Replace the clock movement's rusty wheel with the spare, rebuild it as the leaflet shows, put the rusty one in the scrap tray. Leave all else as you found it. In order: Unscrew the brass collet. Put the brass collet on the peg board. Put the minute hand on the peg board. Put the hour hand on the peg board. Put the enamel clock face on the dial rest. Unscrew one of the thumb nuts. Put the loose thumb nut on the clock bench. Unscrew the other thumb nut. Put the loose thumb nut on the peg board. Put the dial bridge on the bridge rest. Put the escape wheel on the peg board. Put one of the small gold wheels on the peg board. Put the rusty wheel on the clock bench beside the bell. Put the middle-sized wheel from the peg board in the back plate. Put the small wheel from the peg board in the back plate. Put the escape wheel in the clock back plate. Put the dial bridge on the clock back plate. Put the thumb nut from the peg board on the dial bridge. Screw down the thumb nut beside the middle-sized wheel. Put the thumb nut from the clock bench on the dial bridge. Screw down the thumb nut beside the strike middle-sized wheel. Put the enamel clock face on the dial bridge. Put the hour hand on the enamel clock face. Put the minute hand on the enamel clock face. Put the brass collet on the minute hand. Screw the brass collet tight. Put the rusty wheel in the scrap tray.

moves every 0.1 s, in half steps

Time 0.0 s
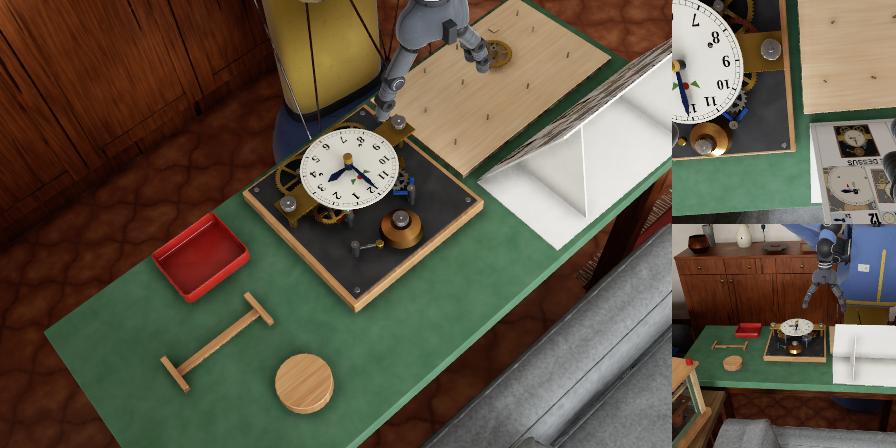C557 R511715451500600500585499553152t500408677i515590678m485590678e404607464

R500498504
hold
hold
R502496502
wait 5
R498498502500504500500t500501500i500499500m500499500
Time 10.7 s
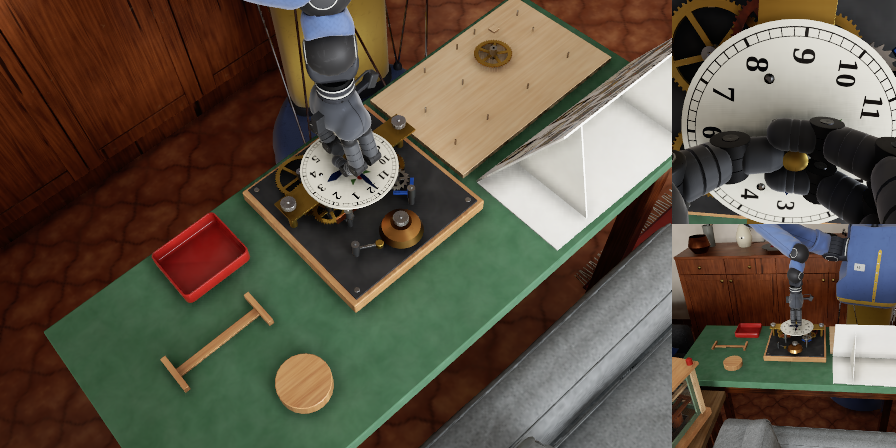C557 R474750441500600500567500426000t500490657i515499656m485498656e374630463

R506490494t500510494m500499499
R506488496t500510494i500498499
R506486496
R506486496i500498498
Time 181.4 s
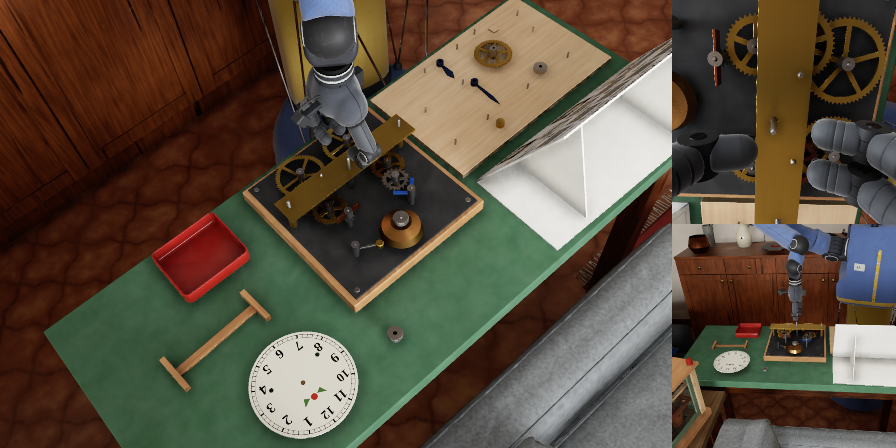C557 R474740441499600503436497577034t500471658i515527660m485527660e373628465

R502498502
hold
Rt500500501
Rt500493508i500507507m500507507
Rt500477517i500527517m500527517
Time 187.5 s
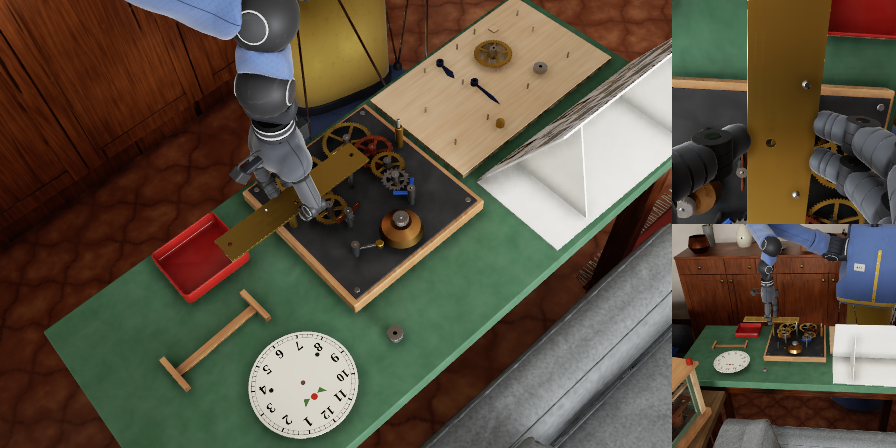C557 R453738416499600504436496577043t500464676i515530678m485530678e363630468

R437522423e490522494
R437528425e494526490
R439532427e499528486
R441534427e503528484
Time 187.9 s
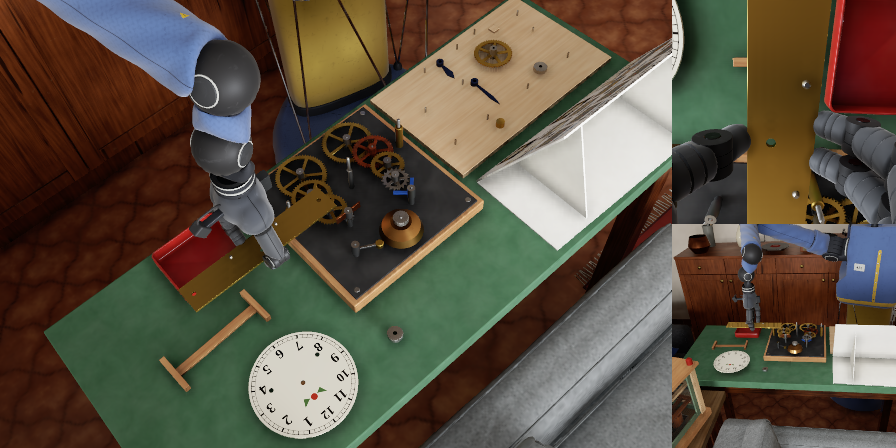C557 R438745397499600504436496577043t500464676i515530678m485530678e362635467

R439534427e505528484
R439532427e511526482
R441532429
R449532438
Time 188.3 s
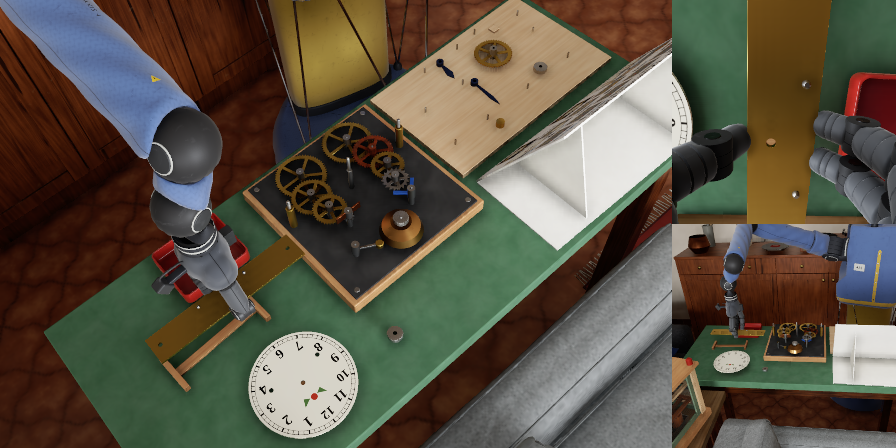C557 R426753382499600504436496577043t500464676i515530678m485530678e363640464

R458534450
R475538471
R492540490
R500536500e501536486
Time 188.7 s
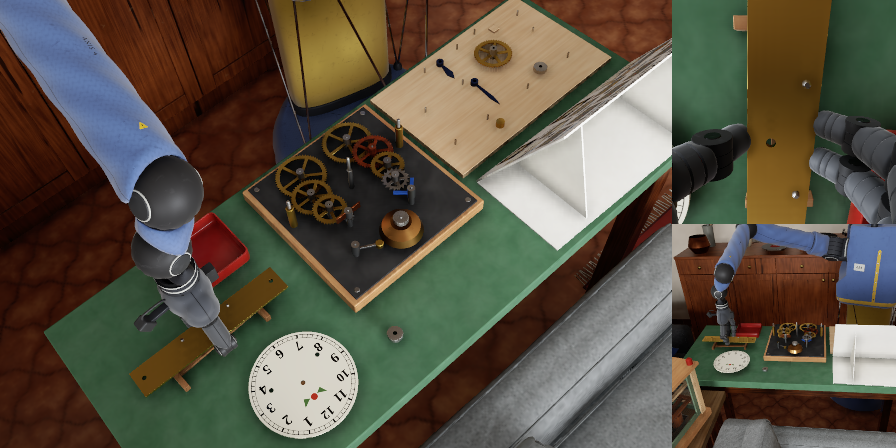C557 R417764372498600504436496577043t500464676i515530678m485530678e365646460

R502526502e495542488
R502514504
R502500504
hold
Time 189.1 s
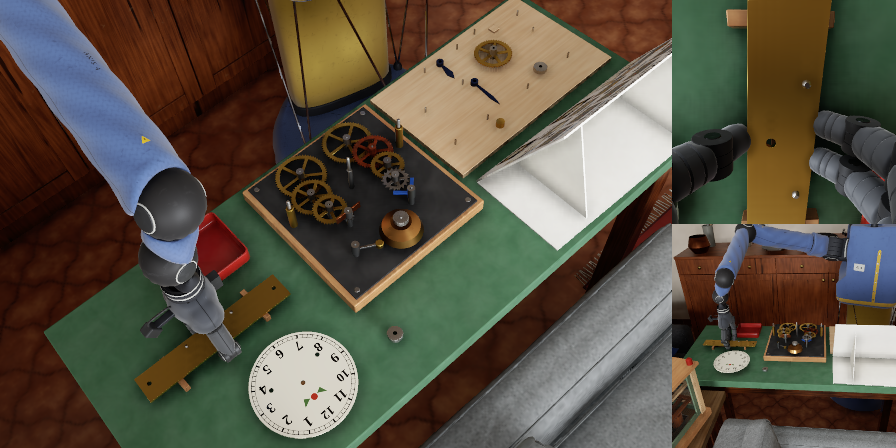C557 R418769372498600503436497577043t500464676i515530678m485530678e363651459

hold
hold
R500496502i500476492m500475491
R500498502
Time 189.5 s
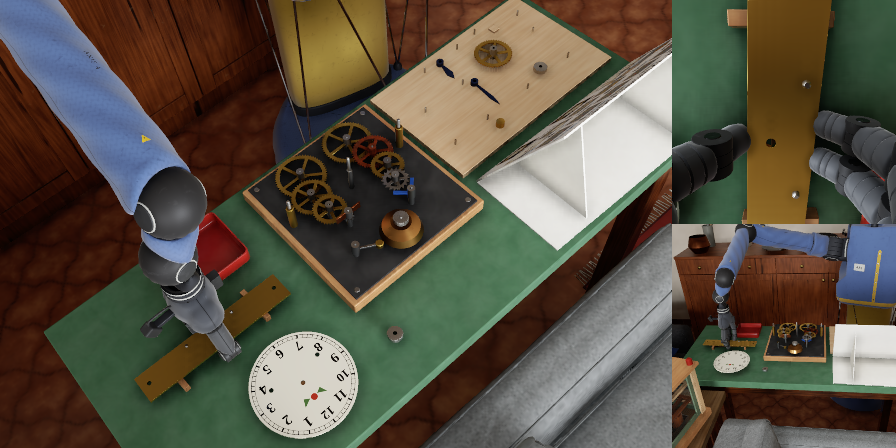C557 R418769372498600503436497577043t500464676i515530678m485530678e363651459

hold
R502496502
R502496504
R502498504
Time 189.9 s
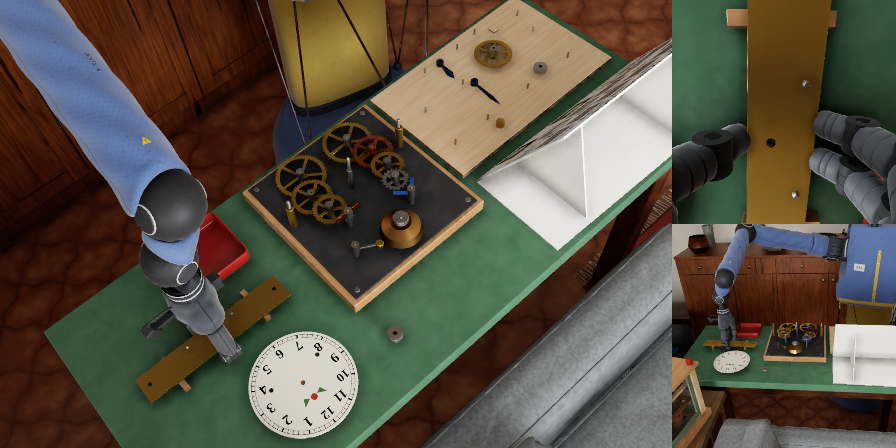C557 R418769372498600503436497577043t500464676i515530678m485530678e363651459

hold
R500494502
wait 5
R502496502t500524493i500479494m500478493
Rt500511498i500490498m500490498
Rt500499500i500501500m500501500
Rt500498500i500502500m500502500
Rt500498500i500503500m500503500
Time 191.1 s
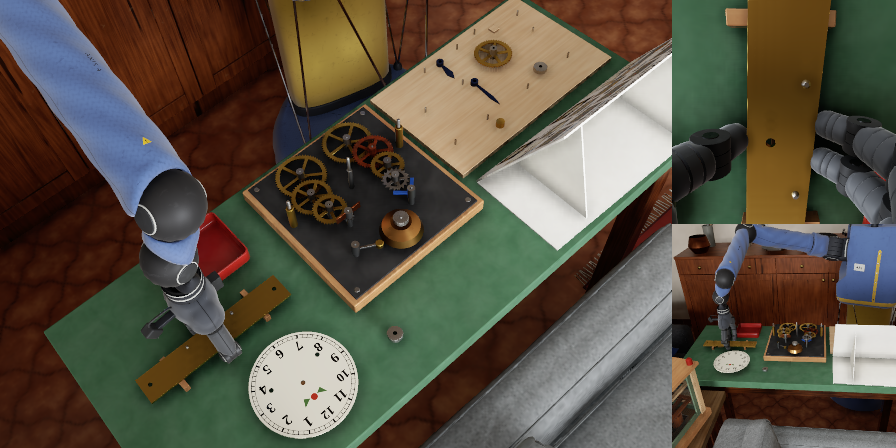C557 R418769372498600503436497577048t500462676i515532678m485532678e364652459

Rt500497500i500503500m500503500
Rt500491500i500512500m500512500
Rt500492500i500510500m500510500
Rt500496500
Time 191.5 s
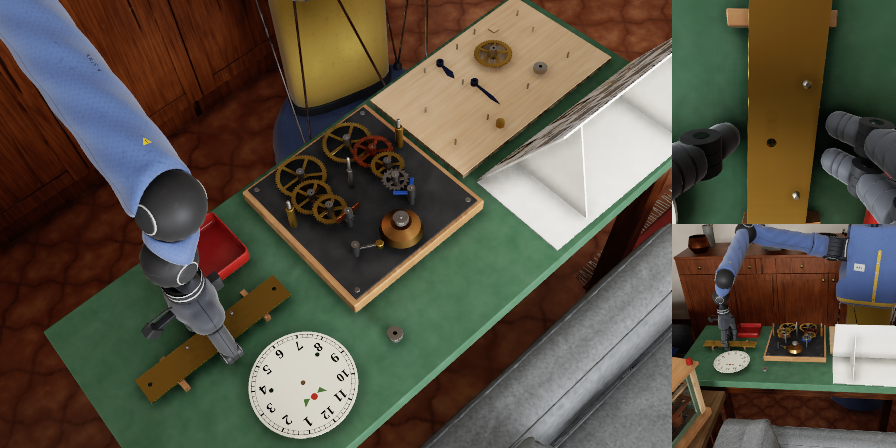C557 R418770372498600503436497577065t500454676i515542678m485542678e364652459

hold
hold
hold
R500474504
R500452504
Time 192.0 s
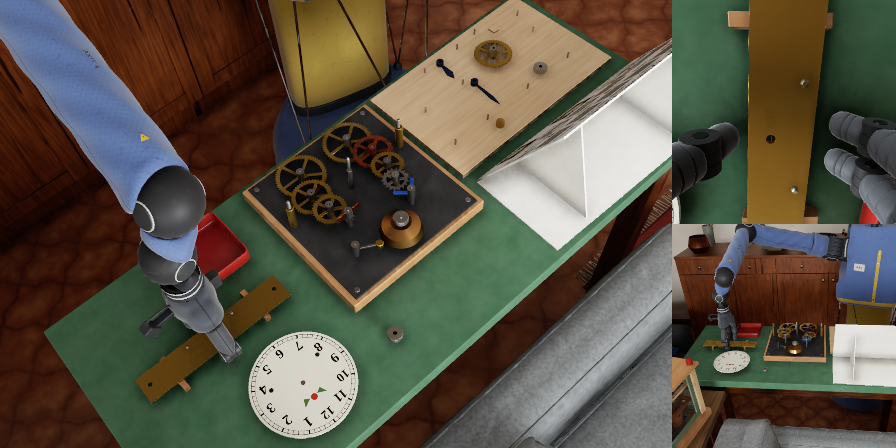C557 R418766372498600503436497577066t500455676i515543678m485543678e363651460

R502446502
R502452502
R502470502
hold
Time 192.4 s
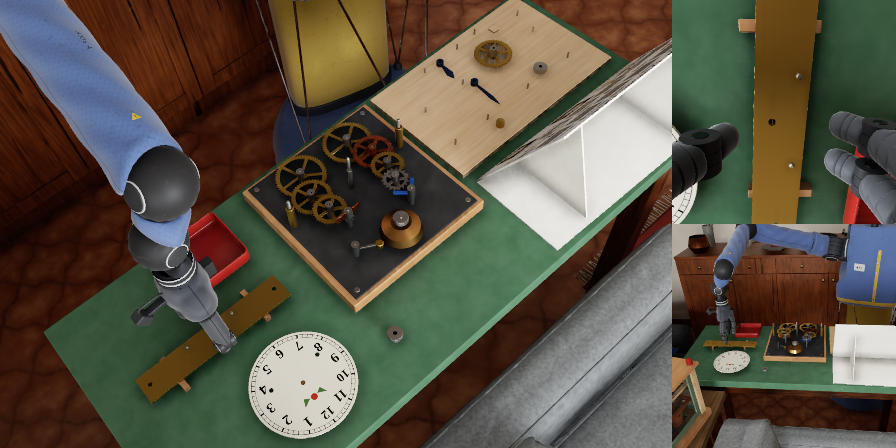C557 R418759372498600502436497577066t500455676i515543678m485543678e363647461

hold
hold
hold
Rt500493503i500507502m500507502
Rt500478505i500522504m500522504
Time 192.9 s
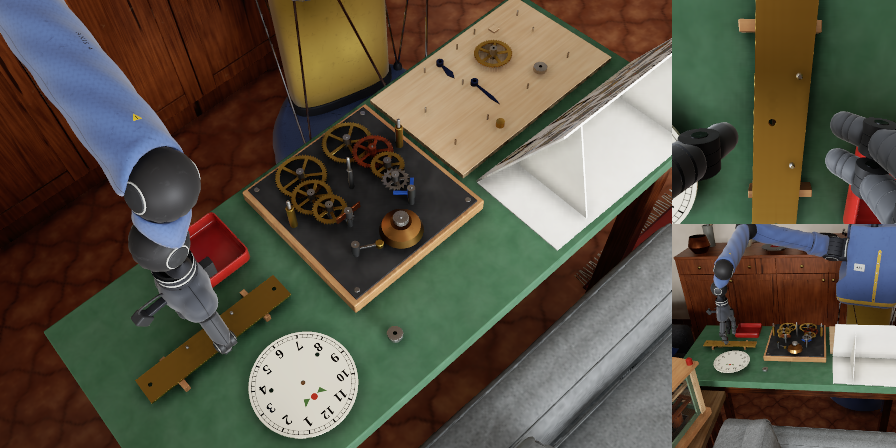C557 R418759372498600503436497577073t500451678i515546679m485546679e363647461

Rt500467503i500532502m500535502
Rt500464499i500539498m500535499
Ri500529496m500527497
Rt500483496m500516497
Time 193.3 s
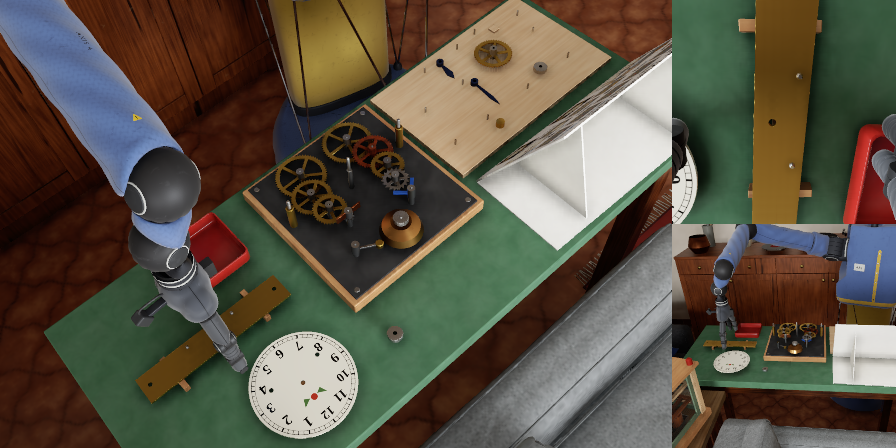C557 R418759372498600503436497577151t500413679i515587679m485586680e363647461

Rt500492497m500508498
Rt500496498
R502492504t500504499i500496499m500497499
R508480508500498500500t500512500i500488500m500488500
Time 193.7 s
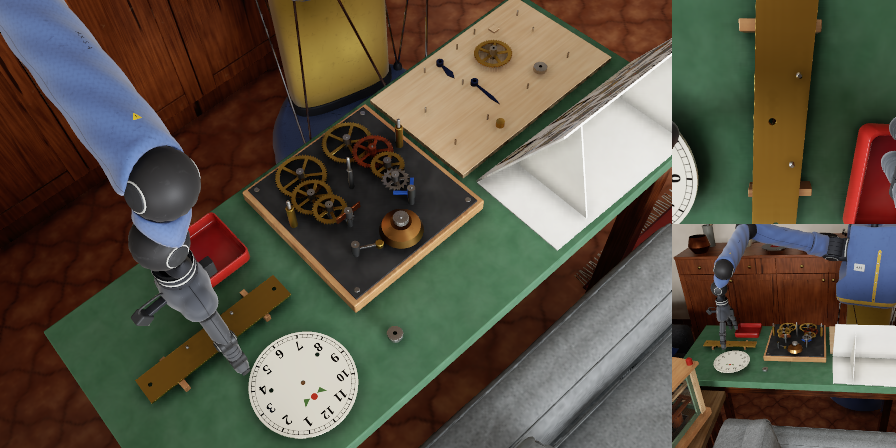C557 R418759372498600503436497577152t500409677i515589678m485590678e363647461

R515466515500494500500t500512500
R537462532498486500500t500511500i500489500m500489500
R556468549498476500500t500508499i500489499m500490499e506478506
R567470559500470500500t500506500i500489500m500490500e512476505
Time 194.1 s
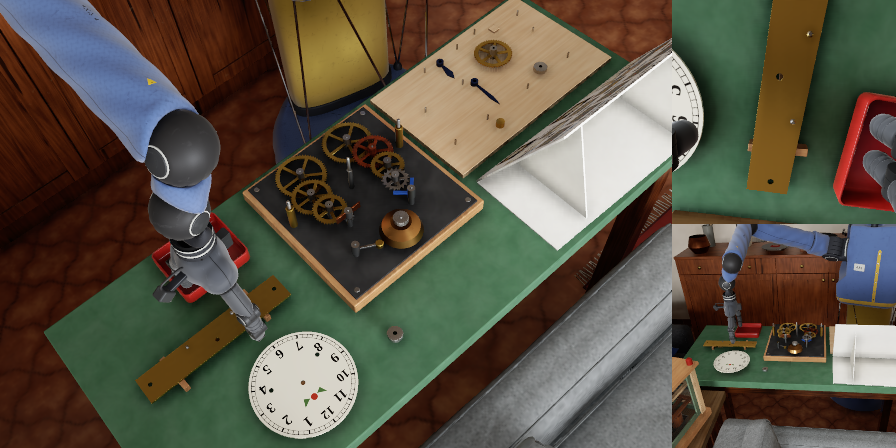C557 R427751380498600501426498567125t500424677i515572678m485573678e363642463

R573470563500466500500t500505500i500489500m500490500e512478503
R575470565500464498500t500506500i500488500m500489500e512480503
R575472565502466498500t500507500i500489500m500489500e516480501
R575472565502466498500t500508500i500489500m500489500e520482499
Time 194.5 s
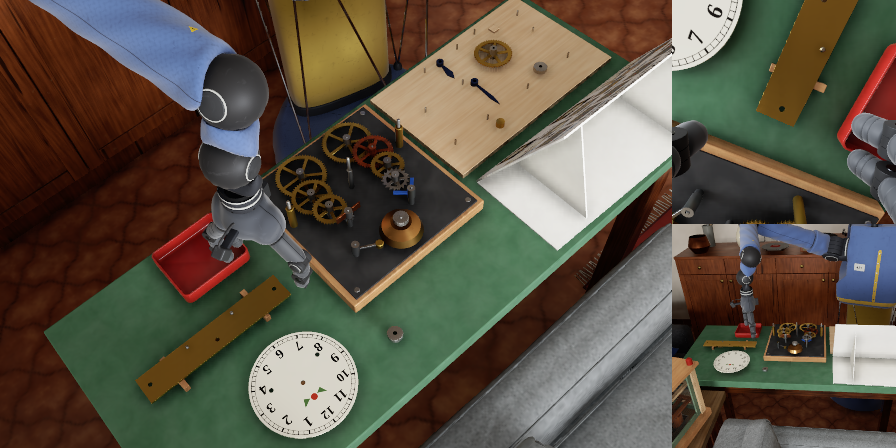C557 R444745394498600500411498545105t500432677i515559678m485560678e365636464

R577470565500466498500t500508500i500488500m500489500e520480501
R577470565500466498500t500509500i500488499m500489500e524480499
R577470565502466498500t500509500i500488494m500488496e526480497
R575472565502466498500t500509500i500488488m500488491e528480497
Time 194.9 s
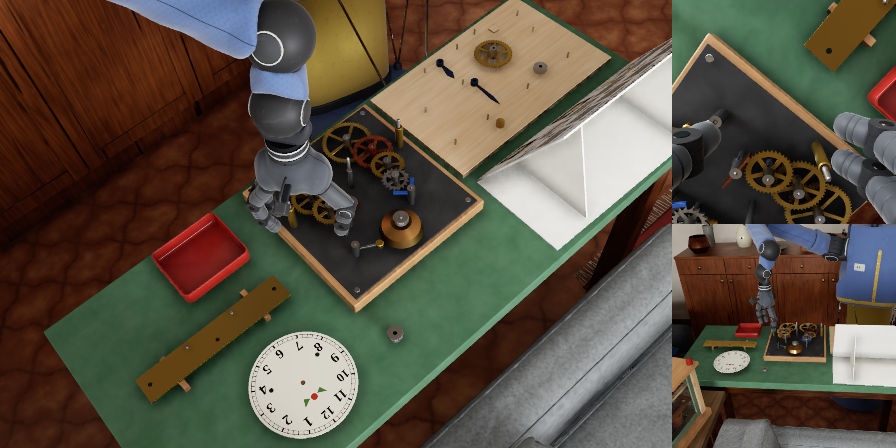C557 R460740408499600499402499520081t500442677i515544675m485546677e370630465

R577476565502466498500t500509500i500487484m500488486e532480497
R579480568502466498500t500509499i500489487m500488485e536484494
R577486567502464498500t500511493i500490493m500490490e540486492
R577490565502464498500t500512488i500491498m500490495e544486492
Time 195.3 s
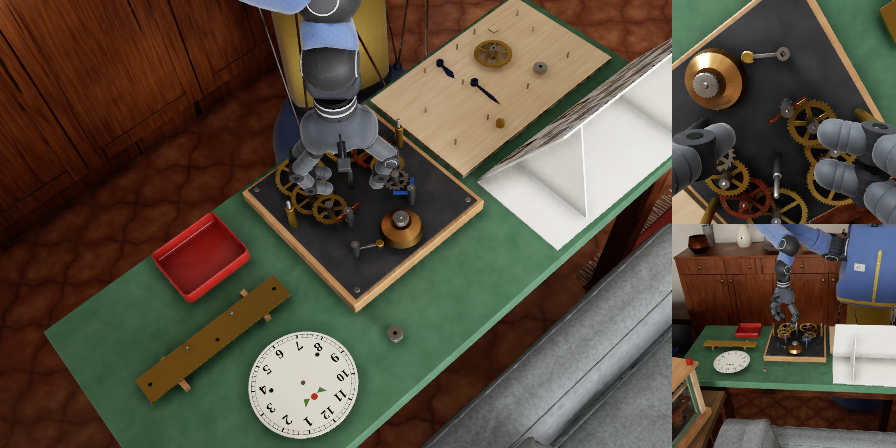C557 R475736421500600499400500497058t500452675i515531661m485533661e379625464

R577492565502464498500t500512484i500488500m500491499e548486492
R575494563502466500500t500512488i500495500m500489500e548488490
R568496557500470500500t500509493i500494500m500495500e546490492
R550510544500480498500t500507497m500495499e534502490
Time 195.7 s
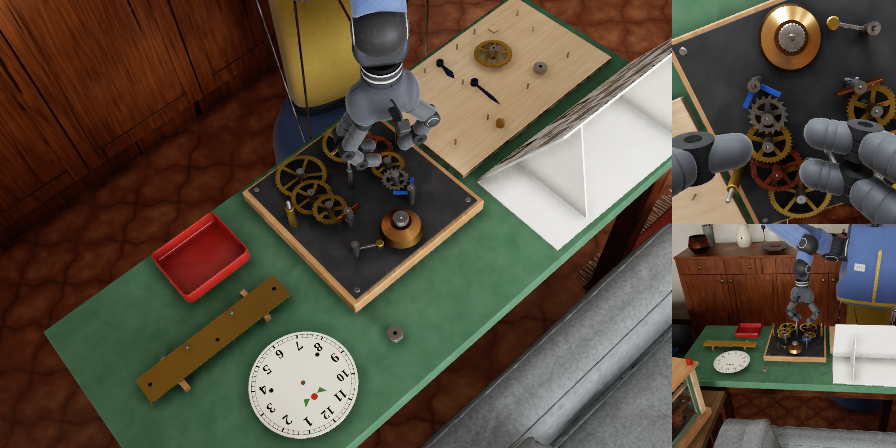C557 R491736434499600500404499471032t500467659i515522661m485522660e391621463

R531524529502488498500t500506499e521514487
R513544515t500505500m500498500e511526480
R506558506t500507500e505536478
R502554504
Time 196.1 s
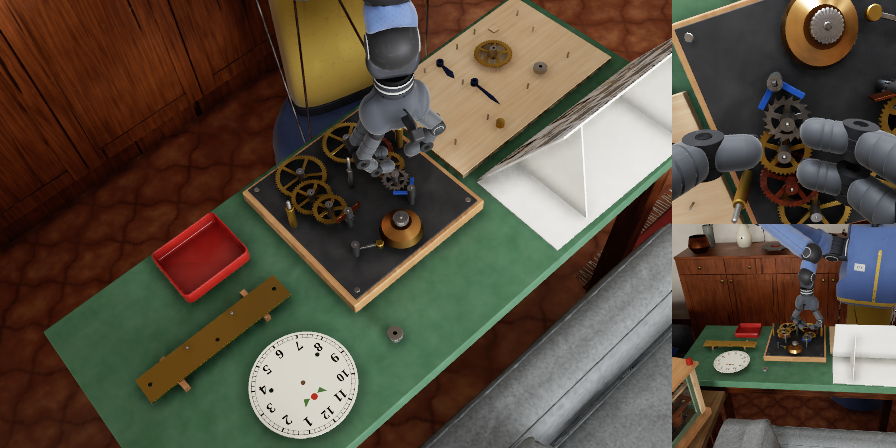C557 R496747437500600501406500466022t500475659i515520661m485520660e395625460

R502538504t500502500
R502518502t500501499i500498499m500498499
Rt500502500i500500499m500499500
Rt500502499i500498499m500498499
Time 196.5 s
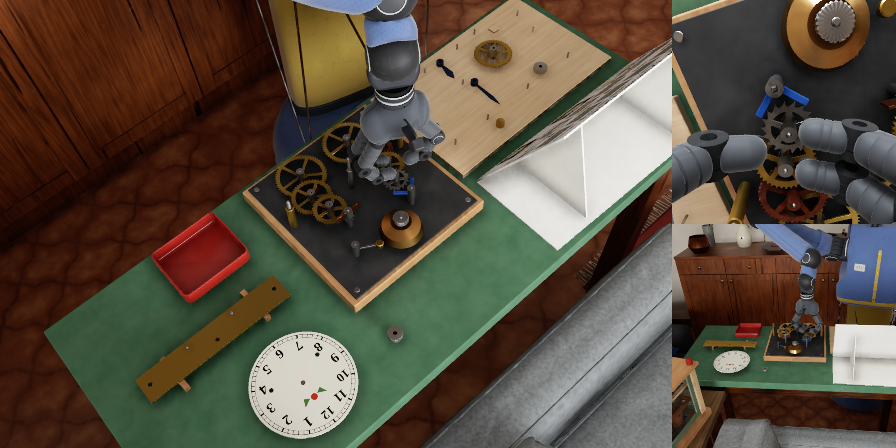C557 R496751438500600501406500466019t500478658i515519660m485519660e396628458

Rt500502500i500501500m500501500
R500498502m500501500
R500506502t500501501
R502516504
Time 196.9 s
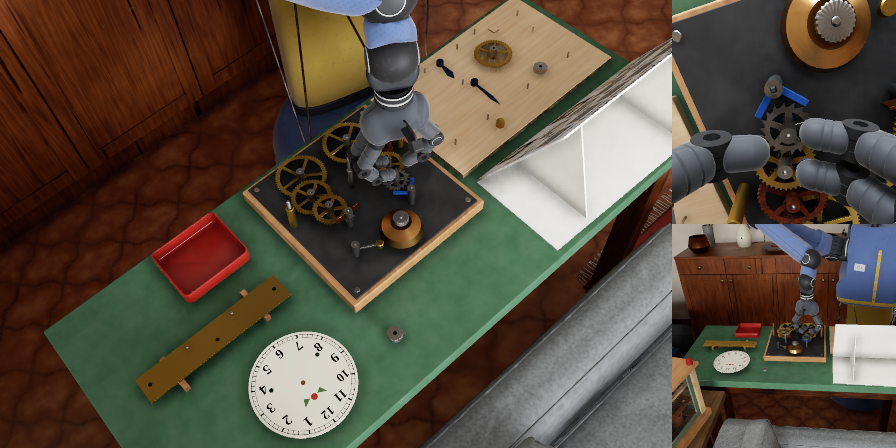C557 R496752438500600501406500466018t500479658i515520660m485520660e395629458

R502520504
R500518502
R500516502
R502516504
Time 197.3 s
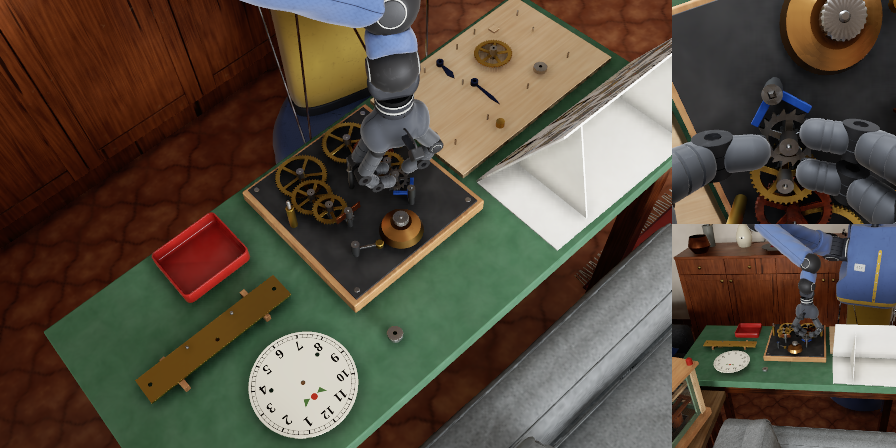C557 R496757438500600501406500466018t500479659i515520660m485520660e396631456

R502512504
R500506502
R500502502
hold
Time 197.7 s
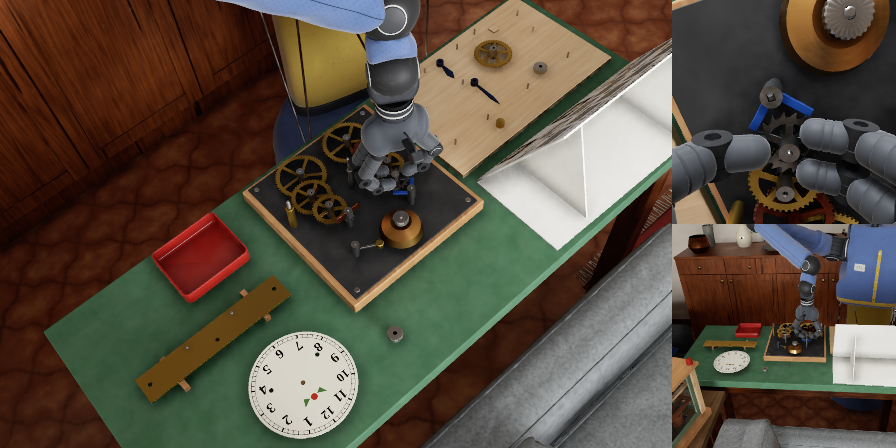C557 R496759438500600501406500466018t500479659i515520660m485520660e396633455

R502498502
R502498502
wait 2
Rt500504500i500496500m500496500
Rt500505500i500495500m500495500
hold
